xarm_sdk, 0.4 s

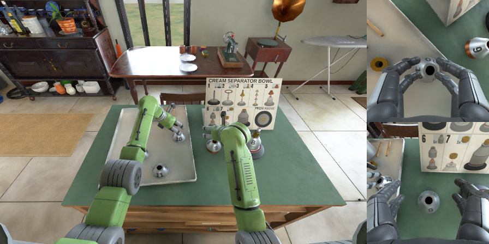R 601 -165 127, 70 3 -71, 4 -100 0, 110, tips 19 -63 147, 18 63 147, -18 63 147, -18 -63 147. L 670 32 67, 22 -47 -86, -67 -71 21, 30, tips 18 23 146, 18 -23 147, -18 -23 147, -18 23 147. Base. Camera 115 0 692, 70 0 -72, 0 -100 0
right.set_servo_cartesian([600.9, -165.2, 126.7, 179.7, -44.9, 2.6])
right.set_gripper_position(742)
right.move_thumb(18.6, -63.4, 147.0)
right.move_index(18.4, 62.6, 147.1)
right.move_middle(-18.4, 62.6, 146.9)
right.move_ring(-18.4, -62.6, 146.7)
left.set_servo_cartesian([669.6, 31.7, 66.8, 166.0, -28.1, -36.5])
left.set_gripper_position(205)
left.move_thumb(18.4, 23.4, 146.4)
left.move_index(18.4, -23.1, 146.9)
left.move_middle(-18.4, -23.0, 146.6)
left.move_ring(-18.4, 23.1, 146.6)
base.move(0.0, 0.0, 0.0)

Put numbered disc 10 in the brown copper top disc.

right.set_servo_cartesian([600.6, -166.0, 58.7, 179.8, -45.1, 2.6])
right.set_gripper_position(743)
right.move_thumb(18.6, -62.6, 147.0)
right.move_index(18.4, 63.0, 147.0)
right.move_middle(-18.4, 62.9, 146.9)
right.move_ring(-18.4, -62.5, 147.1)
left.set_servo_cartesian([669.6, 31.3, 66.8, 166.0, -28.1, -36.6])
left.move_thumb(18.4, 23.3, 146.3)
left.move_index(18.4, -23.5, 147.0)
left.move_middle(-18.4, -23.1, 146.6)
left.move_ring(-18.4, 23.3, 146.6)
